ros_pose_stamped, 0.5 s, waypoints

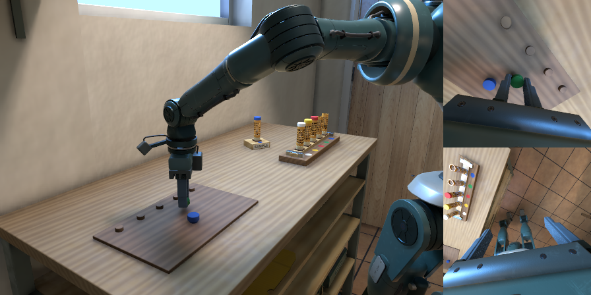R 399 -120 377, 0 0 -100, 0 -100 0, 110. L 60 666 38, 1 0 -100, 100 -10 1, 26. Base. Camera -690 648 392, 95 -9 -29, -10 -100 0
right_pose: {position: {x: 0.3991, y: -0.1202, z: 0.3768}, orientation: {x: -1.000, y: 0.001, z: 0.000, w: 0.000}}
right_gripper: {position: 0.1100}
left_pose: {position: {x: 0.0601, y: 0.6659, z: 0.0377}, orientation: {x: 0.741, y: 0.671, z: 0.005, w: 0.003}}
left_gripper: {position: 0.0261}
base: {forward: 0.0000, left: 0.0000, turn_left: 0.000}

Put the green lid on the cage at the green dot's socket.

right_pose: {position: {x: 0.3991, y: -0.1206, z: 0.3767}, orientation: {x: -1.000, y: 0.001, z: 0.000, w: 0.001}}
left_pose: {position: {x: 0.1884, y: 0.5565, z: 0.0903}, orientation: {x: 0.747, y: 0.665, z: 0.004, w: 0.004}}
left_gripper: {position: 0.0241}
base: {forward: -0.0002, left: 0.0000, turn_left: 0.000}
